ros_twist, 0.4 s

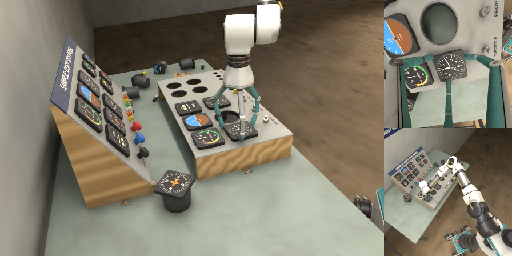R 283 -651 897, 1 -1 -100, 18 98 -1, 89, tips 0 -49 198, 43 28 199, -44 28 199. Base. Camera 1049 -498 1392, -79 -31 -53, -32 94 -8

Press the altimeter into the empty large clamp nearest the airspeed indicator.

twist: {linear: {x: 0.000, y: -0.001, z: 0.038}, angular: {x: 0.00, y: 0.00, z: 0.00}}
gripper: {position: 0.074}
thumb: {thumb_x: 0.000, thumb_y: 0.000, thumb_z: 0.000}
index: {index_x: 0.000, index_y: 0.000, index_z: 0.000}
middle: {middle_x: -0.002, middle_y: 0.004, middle_z: -0.001}
cmd_vel: {linear: {x: 0.000, y: 0.001}, angular: {z: 0.000}}
